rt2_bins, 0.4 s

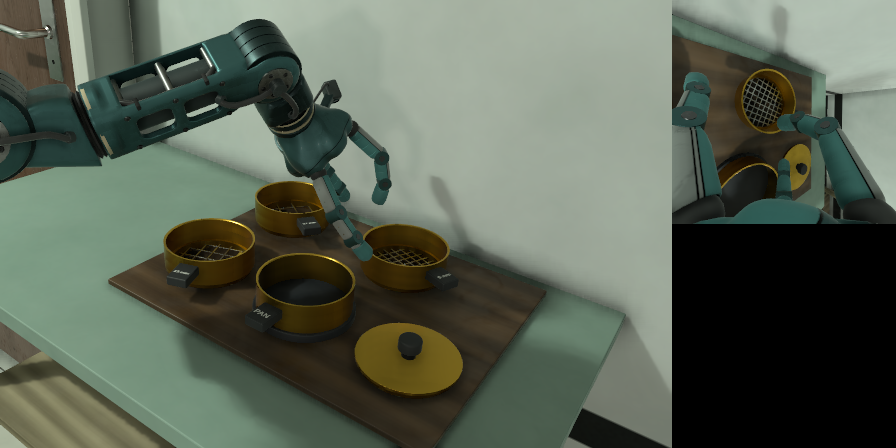R 592 -331 117, 47 -58 -67, -47 -80 37, 105, tips 0 -96 148, 0 0 145, -75 43 152. Base. Camera -45 -641 442, 77 45 -46, 53 -85 7

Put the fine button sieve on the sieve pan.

0 150 102 114 128 130 128 74 128 128 128 128 128 128 128 128 128 128 128 128
